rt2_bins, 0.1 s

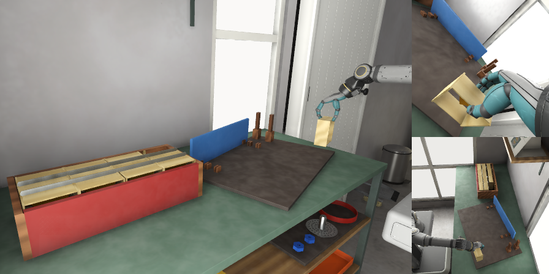R 569 -244 177, 2 0 -100, 96 27 1, 38, tips 12 14 104, 20 64 105, 5 65 105. Base. Camera 10 846 428, 75 -59 -30, -62 -79 2

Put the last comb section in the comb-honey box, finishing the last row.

0 131 140 139 128 128 126 181 128 128 128 128 128 128 128 128 128 128 128 128
